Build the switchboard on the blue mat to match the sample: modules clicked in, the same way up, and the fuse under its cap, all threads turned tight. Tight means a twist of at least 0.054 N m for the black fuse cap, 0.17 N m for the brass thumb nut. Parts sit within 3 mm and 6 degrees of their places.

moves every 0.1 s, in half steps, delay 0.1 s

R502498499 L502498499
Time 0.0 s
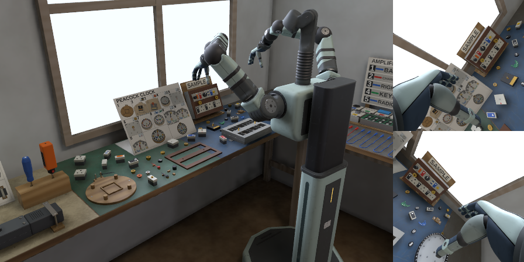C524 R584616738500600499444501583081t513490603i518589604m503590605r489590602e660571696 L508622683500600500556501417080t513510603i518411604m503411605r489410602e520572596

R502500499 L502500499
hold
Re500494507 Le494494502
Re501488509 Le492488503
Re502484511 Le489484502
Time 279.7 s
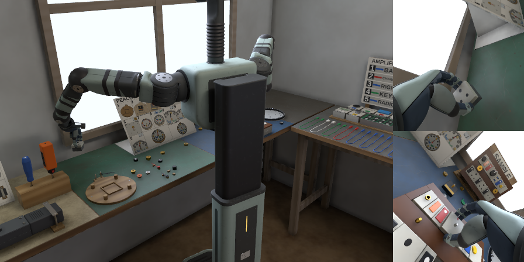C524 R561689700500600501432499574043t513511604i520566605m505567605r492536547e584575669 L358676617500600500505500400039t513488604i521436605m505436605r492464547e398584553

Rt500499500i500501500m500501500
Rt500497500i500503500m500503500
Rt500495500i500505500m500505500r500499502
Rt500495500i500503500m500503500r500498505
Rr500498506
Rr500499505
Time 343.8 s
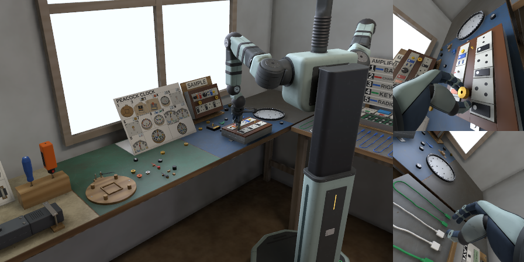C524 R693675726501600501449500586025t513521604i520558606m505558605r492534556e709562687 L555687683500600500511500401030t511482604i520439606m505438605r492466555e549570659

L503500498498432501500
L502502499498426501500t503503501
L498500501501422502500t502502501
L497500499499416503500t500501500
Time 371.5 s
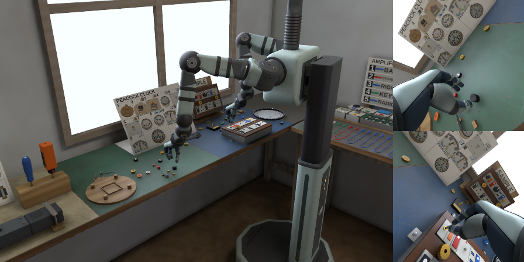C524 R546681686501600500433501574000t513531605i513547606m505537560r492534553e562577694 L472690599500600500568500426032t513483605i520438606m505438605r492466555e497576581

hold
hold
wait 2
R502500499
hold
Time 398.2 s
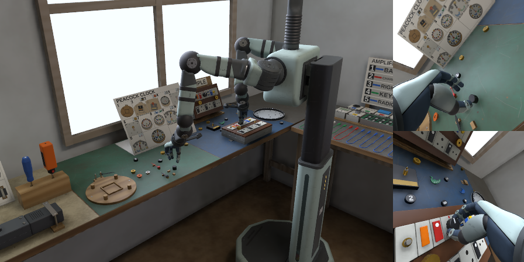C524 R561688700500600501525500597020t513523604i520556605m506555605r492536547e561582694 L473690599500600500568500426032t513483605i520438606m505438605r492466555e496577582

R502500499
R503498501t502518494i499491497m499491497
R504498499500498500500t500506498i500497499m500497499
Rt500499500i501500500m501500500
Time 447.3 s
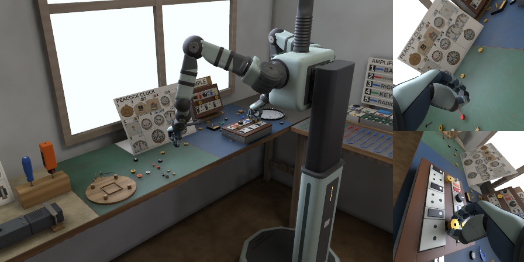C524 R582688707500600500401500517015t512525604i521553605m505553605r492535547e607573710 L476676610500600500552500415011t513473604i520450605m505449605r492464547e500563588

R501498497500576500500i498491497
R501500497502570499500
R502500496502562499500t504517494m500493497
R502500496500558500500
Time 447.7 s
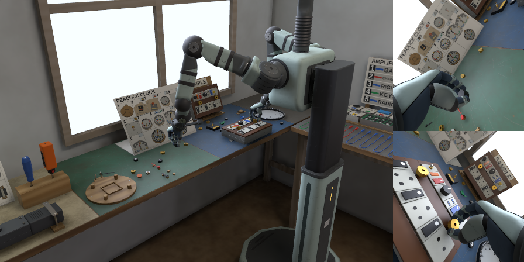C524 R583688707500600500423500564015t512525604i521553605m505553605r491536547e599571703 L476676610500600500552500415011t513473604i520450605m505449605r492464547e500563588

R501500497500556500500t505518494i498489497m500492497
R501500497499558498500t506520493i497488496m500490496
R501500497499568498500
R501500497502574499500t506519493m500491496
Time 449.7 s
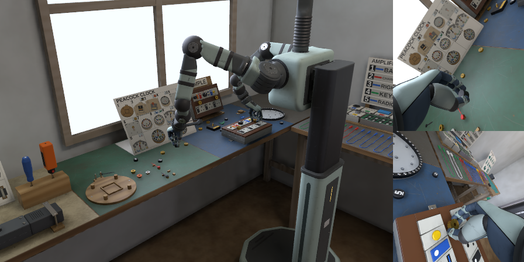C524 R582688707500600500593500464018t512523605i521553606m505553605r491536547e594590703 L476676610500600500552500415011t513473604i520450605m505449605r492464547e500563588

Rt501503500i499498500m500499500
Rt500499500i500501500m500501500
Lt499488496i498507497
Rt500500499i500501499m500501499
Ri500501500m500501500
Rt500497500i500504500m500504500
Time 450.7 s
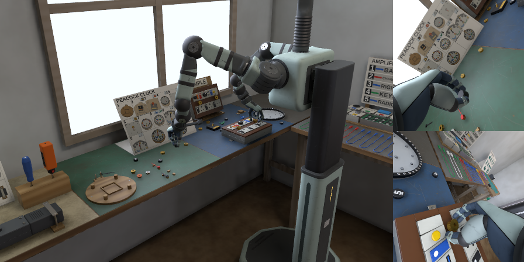C524 R582688707500600500593500464032t513516604i521561605m505561605r492535550e594590703 L476676610500600500552500415011t512473604i519451605m505449605r492464547e500563588

R503498501500462500500r500499504
R502500499500432500500t500501500r500499504
R503500498500406500500
R503498498500390500500
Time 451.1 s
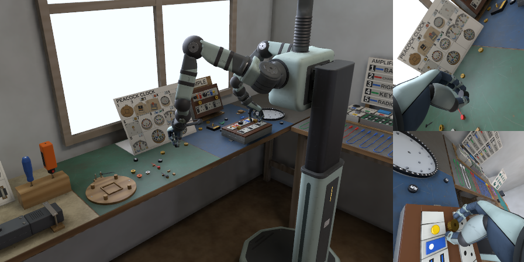C524 R582688707500600500600500508032t513517604i520561605m505561605r492534555e589586697 L476676610500600500552500415010t512473604i520451605m505449605r492464547e500563588

R504500499501384502500
R503500501501382502500
R504500502501382502500
R503498501501384502500e499482491
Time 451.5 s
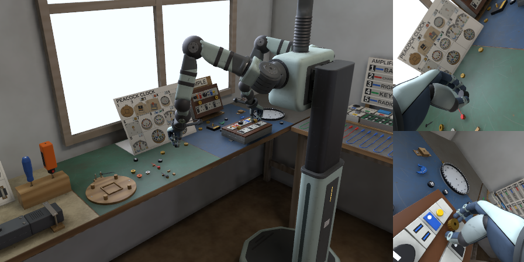C524 R583688707500600500549500587032t513517604i520561605m505562605r492534556e585578690 L476676610500600500552500415010t512473604i520451605m505449605r492464547e500563588

R500498500501384502500
R500498500501388502500
R500498500501404502500
R502500499501418502500
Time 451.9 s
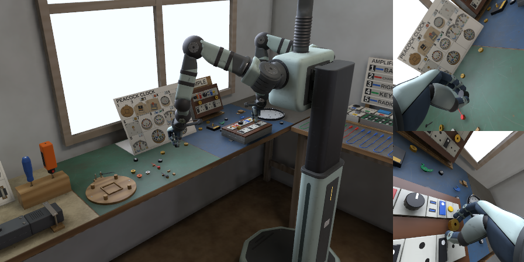C524 R582688707500600500475500597030t514519604i520562605m505562605r492534556e587575691 L476676610500600500552500415010t512473604i520451605m505449605r492464547e500563588

R503500501500426500500
R503500501500434500500t499498500
R501500502499440503500
R501500502499442503500m500501500 Lt503487496i498506498
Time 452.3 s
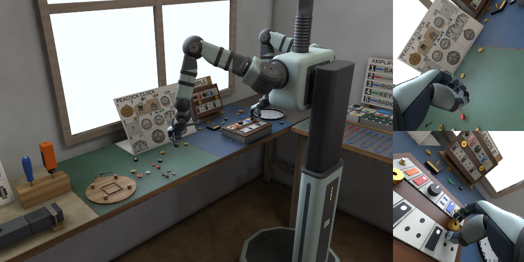C524 R583688707501600500437500578032t513517604i520562605m505561605r492534556e595571700 L476676610500600500552500415010t512473604i520451605m505449605r492464547e500563588

R501500502500442500500
R498500501500438500500
R498498501498432501500
R500498500499430503500
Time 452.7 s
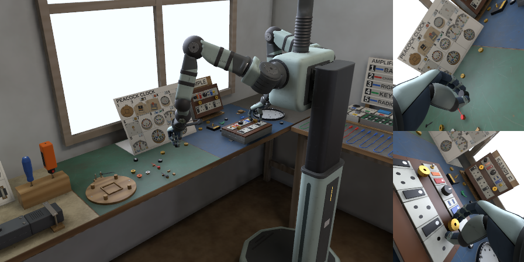C524 R582688707501600500410501543033t513517604i520562605m505562605r492534556e603572707 L476676610500600500552500415011t514473604i519451605m505449605r492464547e500563588

R500500500499418503500
R502500499498398501500
R502500499500384500500 Lt500486496
R502500499501380502500
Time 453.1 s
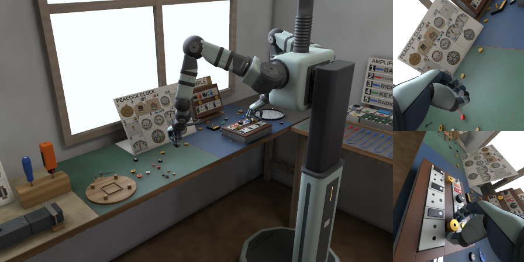C524 R582688707500600500404500474032t513517604i520562605m505562605r492534556e606575710 L476676610500600500552500415010t514473604i519451605m505449605r492464547e500563588

R502500499500382500500
R502500499500384500500
R501500497500382500500
R503500498500382500500
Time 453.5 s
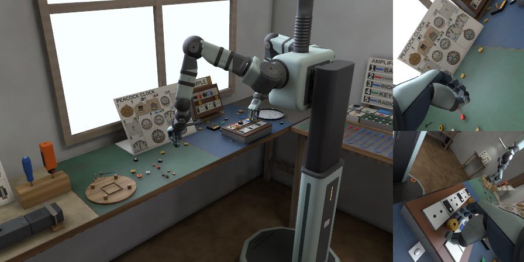C524 R582688707499600500458500409033t513517604i520562605m505562605r492534556e599581706 L476676610500600500552500415010t514473604i519451605m505449605r492464547e500563588

R503498498500392500500
R505500497502404499500
R503500498502434499500t500503500i500497500m500496500
R503498498500470500500t500507500i500493500m500495500
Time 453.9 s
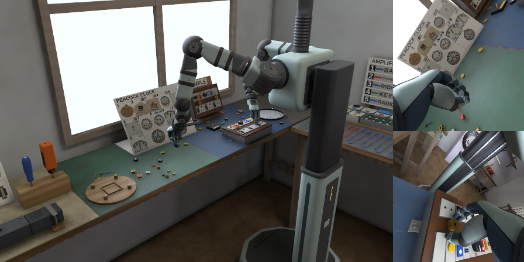C524 R582688707500600500526500403031t513517604i520561605m505561605r492534556e590587699 L476676610500600500552500415010t514473604i519451605m505449605r492464547e500563588

Rt500509500i500496500m500495500
Rt500504500i500495500m500495500
R503500501i500496500m500495500
Rt501503499i500498499m500499499
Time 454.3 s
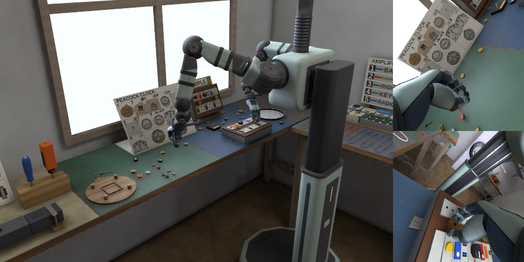C524 R582688707500600500529500404019t512523604i520555605m505554605r492534556e590587699 L476676610500600500552500415010t514473604i519451605m505449605r492464547e500563588

Rt502515496i499494498m500495498r500500498 Lt499486495i499506498
Rt503525490i498489496m499490495
Rt503527488i498486495m499489494r500500497
Rt503527488i498484495m499488495
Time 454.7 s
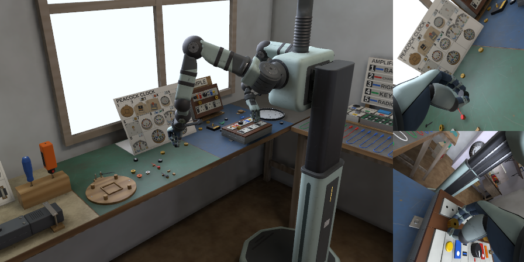C524 R582688707500600500528500404015t513526603i520555605m505552604r492534553e590588699 L476676610500600500552500415010t513473604i519451605m505449605r492464547e500563588

R503498498500520500500t502519493i499488496m500493497r500500498
R503498498500550500500t502518494i499488497r500500498
R503498498500580500500t503521492i498487496m501493497r500500498
R503498498498602501500t503518494i498490497m500494498r500500498
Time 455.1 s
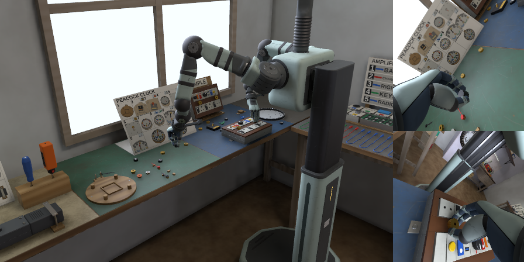C524 R582688707500600501495501400014t511526604i521554605m505552604r492534551e594585703 L476676610500600500552500415010t512473604i519451605m505449605r492464547e500563588

R503498498498614501500t504520492i498490496m500493497r500500498
R502498499498616501500t505521492i498489496r500501498
R502498499500618500500t506522491m500492496r500501498
R502498499500618500500
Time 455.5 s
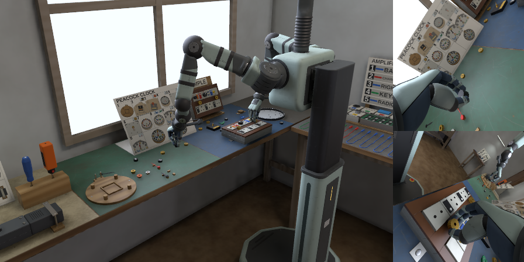C524 R582688708500600500422500438014t511526604i520553605m505552604r492535548e604577709 L476676610500600500552500415010t512473604i519451605m505449605r492464547e500563588

R501498497500618500500t506523491i498488496r500501499
R501498497498618501500m500491496r500501499
R501498497498606501500t506524490e493488493
R501498497500588500500r500501499
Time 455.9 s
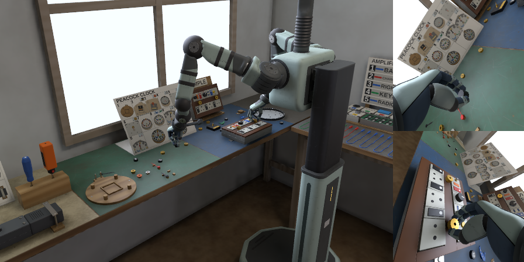C524 R583688708500600499401500516014t511526604i521553605m506552604r492536547e607573710 L476676610500600500552500415010t512473604i519451605m505449605r492464547e500563588

R501498494500576500500
R501498494500570500500t506522491m499492496
R499500496500564500500
R499500496500558500500t507521492
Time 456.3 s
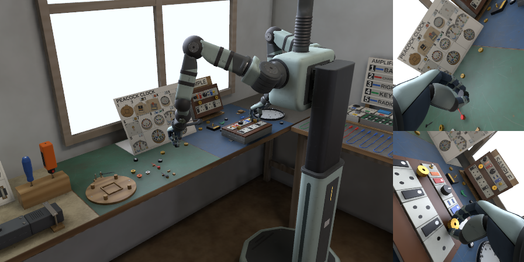C524 R583688707500600499423501564014t510526603i521554605m505552604r492536547e599571704 L476676610500600500552500415010t512473604i519451605m505449605r492464547e500563588

R501498497500556500500
R501500497500560500500t508522491m500491496
R501500497502568499500
R499498498502574499500
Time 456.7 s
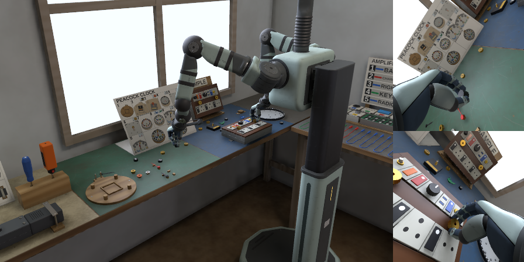C524 R583688707500600499458501591014t511526604i521554605m505552604r492536547e591574696 L476676610500600500552500415010t512473604i519451605m505449605r492464547e500563588

R499498498502582499500
R499500498500598500500
R500500500500612500500 Lt501487496
R500500500500618500500
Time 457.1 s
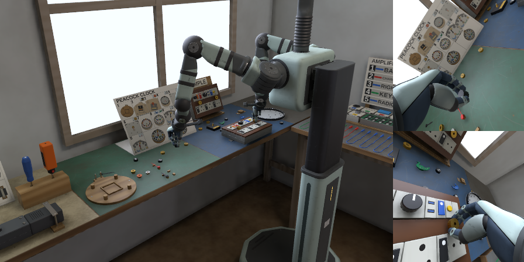C524 R583688707499600500526501597014t512526604i521554605m505552604r492536547e586578692 L476676610500600500552500415010t513473604i519451605m505449605r492464547e500563588

R500500500500618500500
R500498500499620498500
R501498502499620498500i497486495
R503498501499620498500e514536524
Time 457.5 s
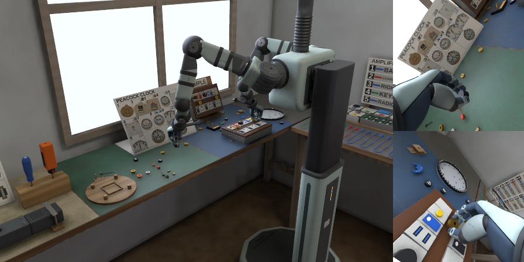C524 R582688707500600500590500543014t512526604i521554605m505552604r492536547e588584696 L476676610500600500552500415010t513473604i519451605m505449605r492464547e500563588

R503498501500616500500
R504498502500606500500
R506498501498584501500
R506498501500548500500
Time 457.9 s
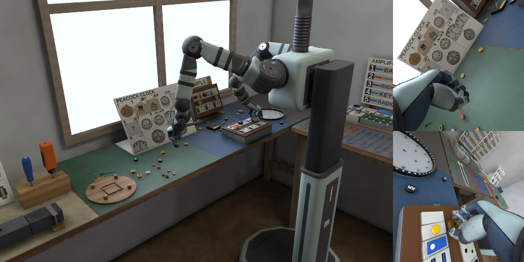C524 R582688707500600500596500471014t510526603i520553605m505552604r492536547e594590703 L476676610500600500552500415010t513473604i519451605m505449605r492464547e500563588

R504498499
Rt511522492i498489496m499491497
hold
Rt508515496i498493498m500494498
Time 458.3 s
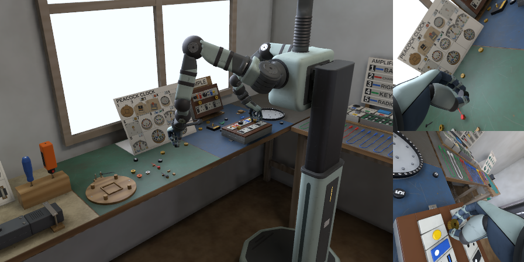C524 R582688707500600501593500464014t509526604i520553605m505552604r492536547e594591703 L476676610500600500552500415010t513473604i519451605m505449605r492464547e500563588

Rt501504499i499498499m500499499
Rt499500500i500501500m500501500
Rm500501500
Rt501500500i500501500m500501500
Rt501500500i500501500m500501500
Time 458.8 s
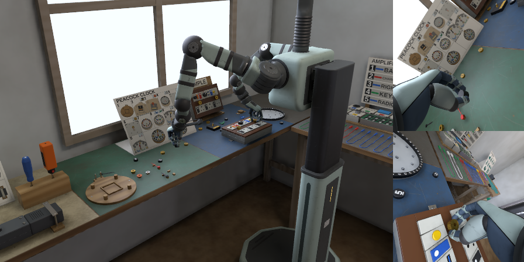C524 R582688707500600501593500464018t508523604i520555605m505554604r492536547e594591703 L476676610500600500552500415010t513473604i519451605m505449605r492464547e500563588

Rt501497499i500504500m500504500
Rt503493499i500507500m500507500r500499503
Rt504492500r500498505
R504500499498500501500t503495501m500504501r500498506
R503500498498492501500t502499501r500499505
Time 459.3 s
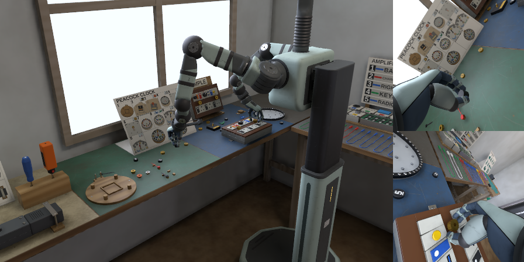C524 R582688707500600500593500464033t512516604i520561605m505561605r492534552e595591704 L476676610500600500552500415010t513473604i519451605m505449605r492464547e500563588

R503500498500466500500r500499504
R503500498500438500500
R503500498500416500500
R503500501501402502500e468464457
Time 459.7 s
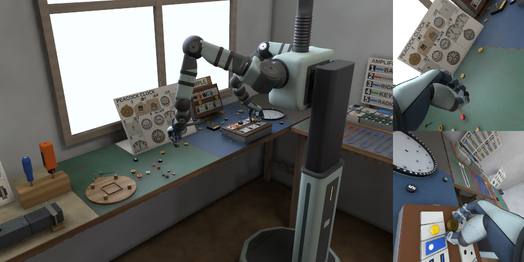C524 R582688706500600500600500504031t513517604i520562605m505560605r492533555e590587699 L476676610500600500552500415010t513473604i519451605m505449605r492464547e500563588

R503500501501396502500m500502500
R504498502503396501500
R504500502502398499500m501503501
R503500501500400500500m501501500e493484486
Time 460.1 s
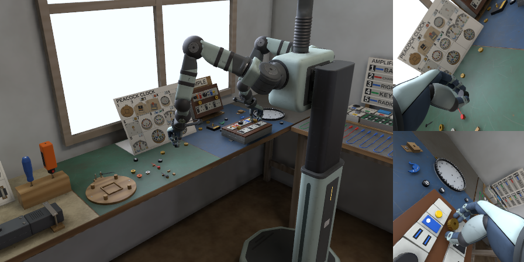C524 R583688707500600500569500572032t513517604i520562605m505562605r492533555e585579690 L476676610500600500552500415010t513473604i519451605m505449605r492464547e500563588

R502498499501410502500e505492507
R502498499501428502500m500499500
R502500499501460502500
hold
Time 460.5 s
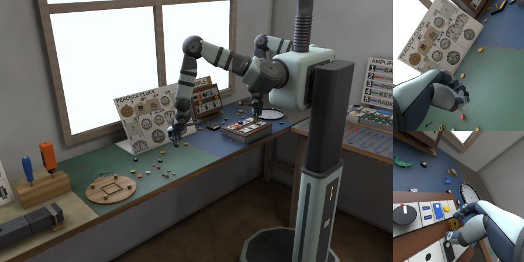C524 R583688707500600500524500597032t513517604i520562605m506562605r492533555e586578691 L476676610500600500552500415010t513473604i519451605m505449605r492464547e500563588

hold
hold
hold
hold
R503500501 Lt502486496i499505499
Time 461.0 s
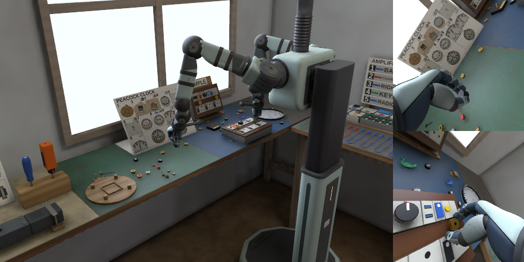C524 R582688707500600500524500597032t512517604i520562605m506562605r492533555e586578691 L476676610500600500552500415010t513473604i519451605m505449605r492464547e500563588

hold
hold
Rt501499501
Lt500488496i499507498
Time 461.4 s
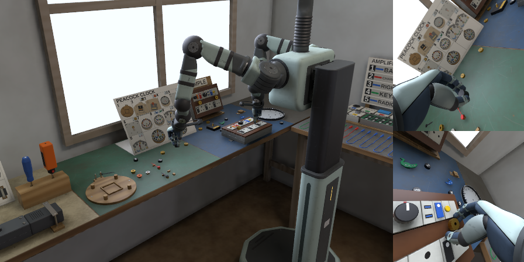C524 R582688707500600500524500597032t512517604i520562605m506562605r492533555e586578691 L476676610500600500552500415010t514472604i519450606m505449605r492464547e500563588

hold
R504502499t501499500
hold
Lt499489496i499505498m500506497
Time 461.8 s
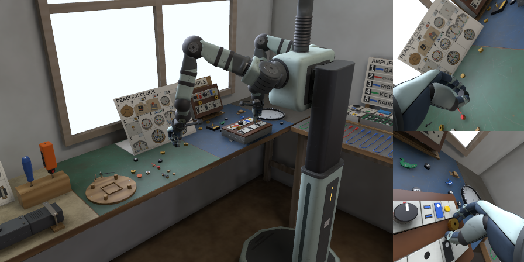C524 R583688707500600500524500597032t513517605i520562605m506562605r492533555e586578691 L476676610500600500552500415011t514473604i519450606m505449605r492464547e500563588

Rt500503500i500499501m500497500
Rt500507500i500495501m500494500
Rt500510500i500492500m500491500 Lt500487496i499506498m500507497
Rt500506500i500497500m500495500
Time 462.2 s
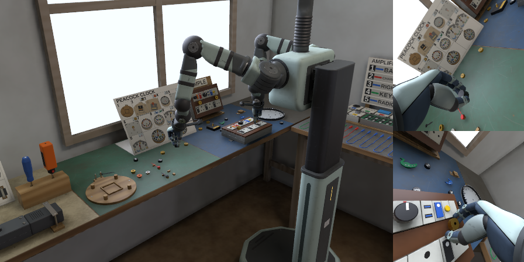C524 R583688707500600500524500597024t513522605i521560606m506556605r492533555e586578691 L476676610500600500552500415011t513473604i519450605m505449605r492464547e500563588

Rt500505499i499499499m500495500
Rt500509497i499493498m499496498
Rt502521492i498486496m499490495r500501498
Rt504531486i498480494m499485493r500500497
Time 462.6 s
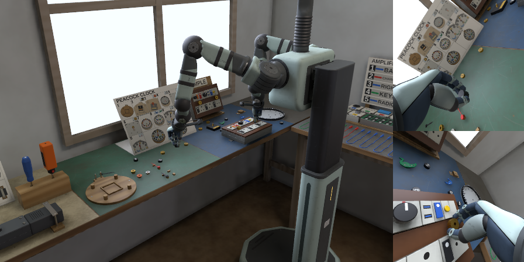C524 R583688707500600501524499597017t512525604i520558605m505553605r492534555e586578691 L476676610500600500552500415011t513473604i519450605m505449605r492464547e500563588

R502500499498504501500t504532484i498480493m499485492
R500500500498514501500t504531485r500500498
R500500500500530500500r500500498
R498498501500554500500i496481493m501488494r500500498
